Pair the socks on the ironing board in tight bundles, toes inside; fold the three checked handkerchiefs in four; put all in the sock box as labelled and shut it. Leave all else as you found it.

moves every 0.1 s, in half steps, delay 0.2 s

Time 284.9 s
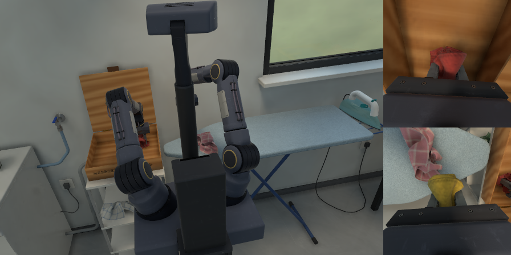C532 R480684564500600500402500482028e523598504 L411725568500600500402500481030e414621503

hold
L500498498500500502508
L502496498500500502516
L502496500
L500496500500500500523
L500496498
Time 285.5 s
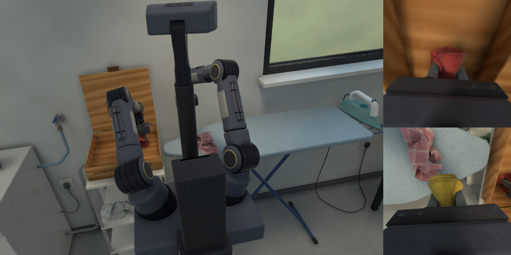C532 R480684564500600500402500482028e523598504 L411725568499600500402499481035e414621503

L502496498500500500508
L502496498
L502496498500500500508
L500496498
L500496498500500500508
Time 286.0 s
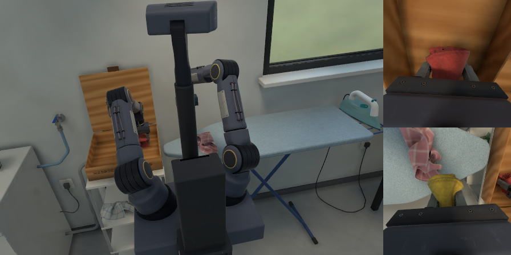C532 R480684564500600500402500482028e523598504 L411724568499600500402499481070e414620503

hold
L502498498500500500507
L502498498
hold
hold
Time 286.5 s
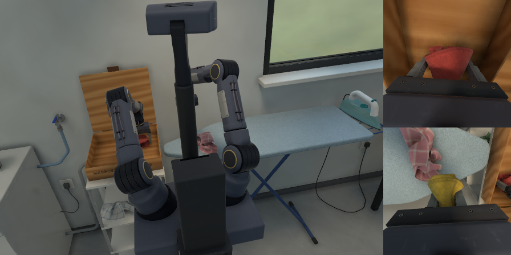C532 R480684564500600500402500482028e523598504 L411724568500600500402500481085e414620503

L500496498
L500490498
L502480498
L502466498
L502452500
L500440500
L502436498
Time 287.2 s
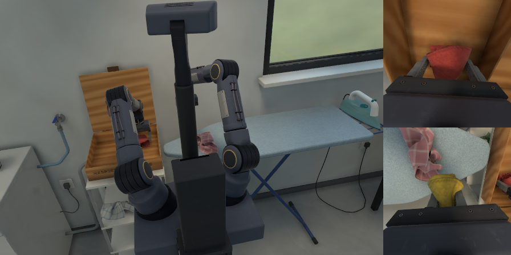C532 R480684564500600500402500482028e523598504 L411718568499600500402499481085e414617501

L502430498
L500432496
L491434487
L480432473
L467430458
